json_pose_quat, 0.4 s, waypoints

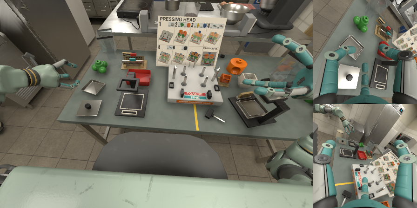R 375 -271 339, 40 91 -7, 92 -40 -3, 142, tips 0 -82 147, 71 41 147, -71 41 147. L 499 427 178, 77 -18 -61, 51 -41 76, 60, tips 0 46 147, 30 -17 147, -30 -17 147. Base. Head 3 55. Camera 95 5 561, 57 3 -82, 6 -100 0
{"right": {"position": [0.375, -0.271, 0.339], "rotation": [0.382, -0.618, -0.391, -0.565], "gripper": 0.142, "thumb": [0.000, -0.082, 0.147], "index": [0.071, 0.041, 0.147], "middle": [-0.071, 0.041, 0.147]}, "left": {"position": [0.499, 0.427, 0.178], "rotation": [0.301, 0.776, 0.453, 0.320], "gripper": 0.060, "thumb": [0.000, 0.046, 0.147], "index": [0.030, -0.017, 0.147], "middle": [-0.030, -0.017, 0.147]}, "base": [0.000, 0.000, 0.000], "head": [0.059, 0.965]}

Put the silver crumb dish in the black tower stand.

{"right": {"position": [0.375, -0.272, 0.339]}, "left": {"position": [0.522, 0.436, 0.124], "rotation": [0.220, 0.642, 0.719, 0.149], "gripper": 0.029, "thumb": [0.000, 0.025, 0.147], "index": [0.018, -0.011, 0.147], "middle": [-0.019, -0.011, 0.147]}}
